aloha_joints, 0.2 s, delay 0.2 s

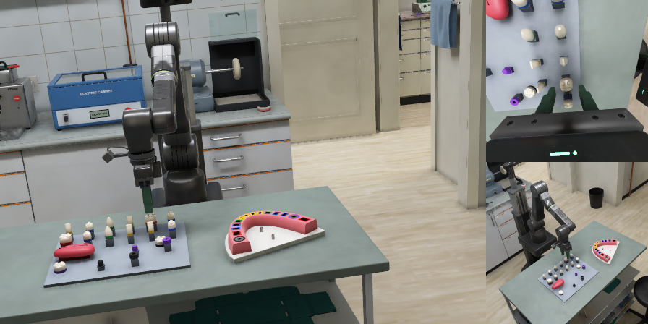R joints 3 30 79 0 70 86, 552 -90 961, 0 0 -100, -100 -3 0, 45. Torso joints 377. Base. Camera 2191 44 1567, -95 7 -30, 10 99 -8
[0.050, 0.529, 1.386, -0.002, 1.228, 1.492, 0.41, 0.377, 0.000, 0.000, 0.000]

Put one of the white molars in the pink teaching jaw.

[0.050, 0.570, 1.427, -0.002, 1.146, 1.492, 0.41, 0.377, 0.000, 0.000, 0.000]
